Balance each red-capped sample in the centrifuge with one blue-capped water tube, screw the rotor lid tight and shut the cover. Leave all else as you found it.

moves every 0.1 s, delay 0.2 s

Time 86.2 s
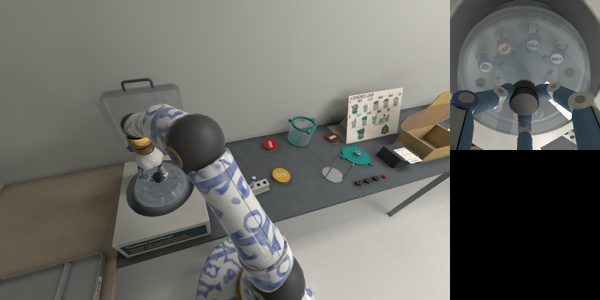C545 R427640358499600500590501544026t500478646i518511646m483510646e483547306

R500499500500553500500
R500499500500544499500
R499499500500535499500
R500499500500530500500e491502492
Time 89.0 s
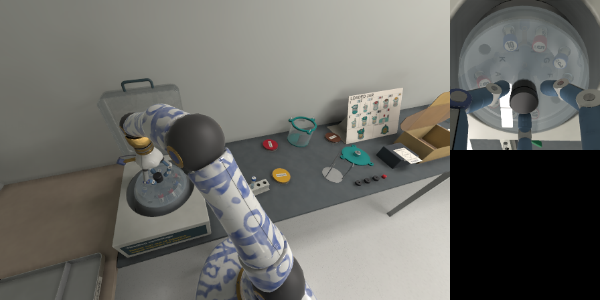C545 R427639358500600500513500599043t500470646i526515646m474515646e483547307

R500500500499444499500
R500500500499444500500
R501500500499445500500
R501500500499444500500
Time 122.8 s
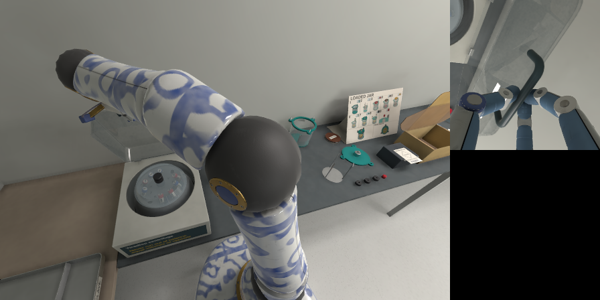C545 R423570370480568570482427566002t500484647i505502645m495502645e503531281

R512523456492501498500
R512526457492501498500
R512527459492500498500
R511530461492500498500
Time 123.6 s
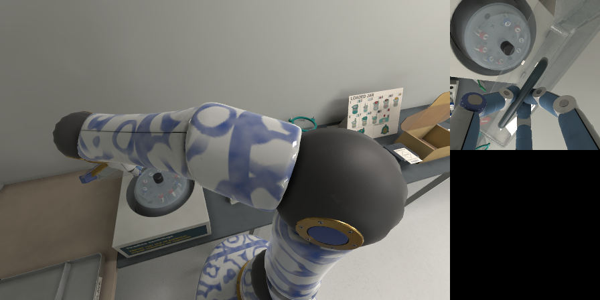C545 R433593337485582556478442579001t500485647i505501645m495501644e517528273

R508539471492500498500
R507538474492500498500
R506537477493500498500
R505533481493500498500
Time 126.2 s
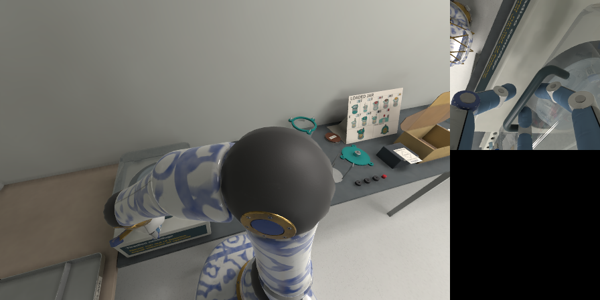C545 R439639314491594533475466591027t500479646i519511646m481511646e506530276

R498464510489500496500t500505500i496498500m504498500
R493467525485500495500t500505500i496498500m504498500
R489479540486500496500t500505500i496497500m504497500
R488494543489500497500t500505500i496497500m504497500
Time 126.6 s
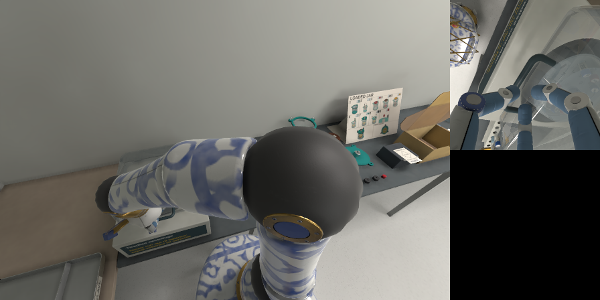C545 R439629315493596526475473593017t500485647i514509646m485509647e510529275

R491506534493500498500t500505500i496497500m504497500
R495512520496500499500t500505500i496498500m505498500
R499514508t500505500i495498500m505498500
R500513501i495497500m505497500
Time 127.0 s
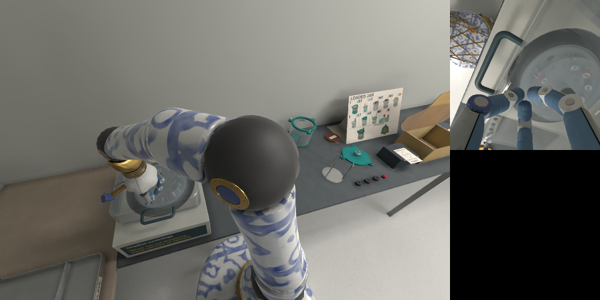C545 R435625329497600509473490596005t500491647i510505647m490506647e500532283

R500512499t500502499i497498499m503498499
R500513500t500507497i491494495m509494495
R500517500t500513493i483490489m517489489
R500517501t500518489i477486483m523486483
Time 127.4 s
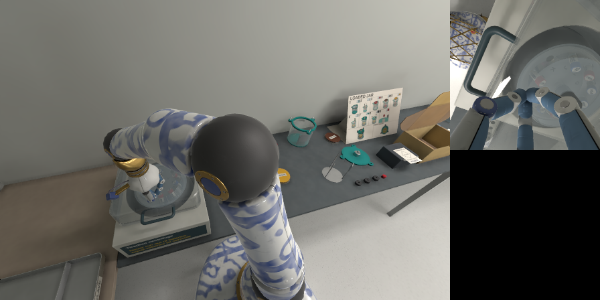C545 R434629332497600508473491596000t500494647i507505648m492505648e497533286

hold
hold
Ri479486484
R500512501
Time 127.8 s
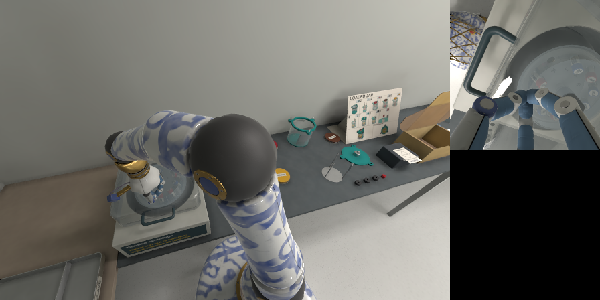C545 R434631332497600509473491596000t500496646i505505646m494505646e496533286

R500507501
R500499501
R500487499t500513492i482488487m518488487
R502472493t500498498i497496495m503497495
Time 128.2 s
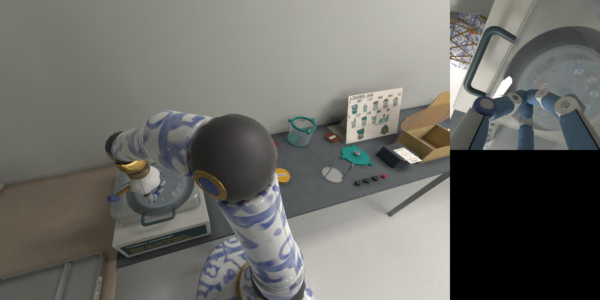C545 R434631331497600508473491596000t500496646i505505646m494505646e497533286

R505464483t500483500i514506499m486507499
R507466474t500479500i520511500m480511500
R508470470t500478502
R508473470t500487501
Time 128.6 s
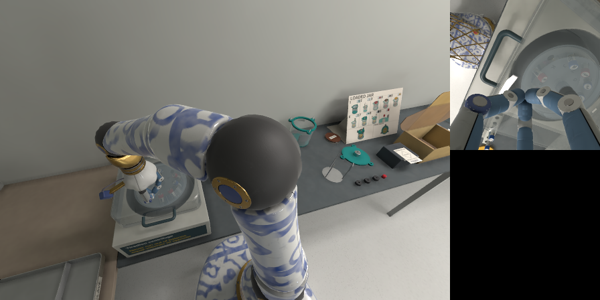C545 R436619327497600509473491596009t500487645i510506645m489506645e502531283

R507477475
R505483482
R503490489
hold
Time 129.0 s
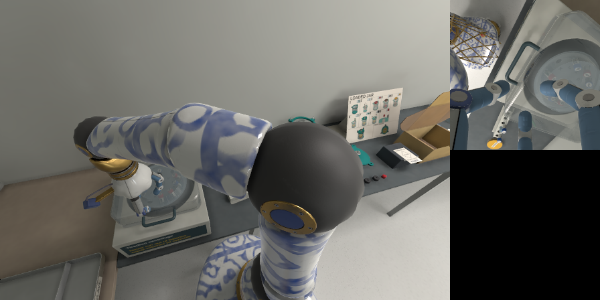C545 R439609315497600509473491596044t500470647i525515646m474515646e511529276

hold
hold
hold
hold
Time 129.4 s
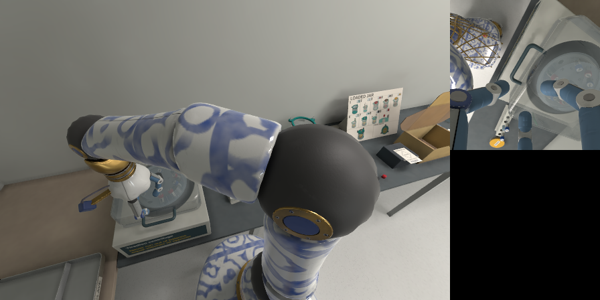C545 R439607313498600508473491596044t500470647i526515646m474515646e513528275

hold
hold
hold
hold
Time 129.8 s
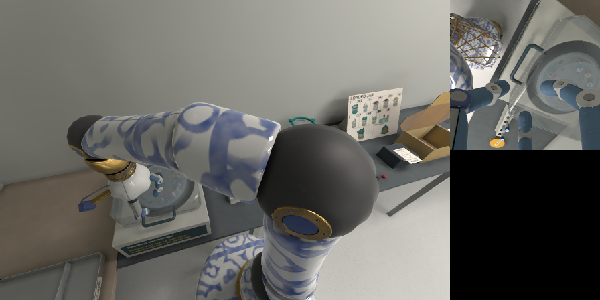C545 R439607313498600508473491596044t500470647i526515646m474515646e513528275

hold
hold
hold
hold
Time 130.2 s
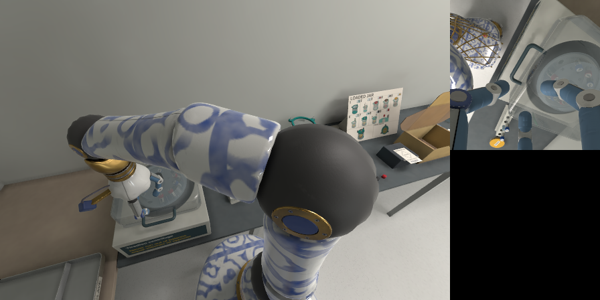C545 R439607313498600508473491596044t500470647i526515646m474515646e513528275

done
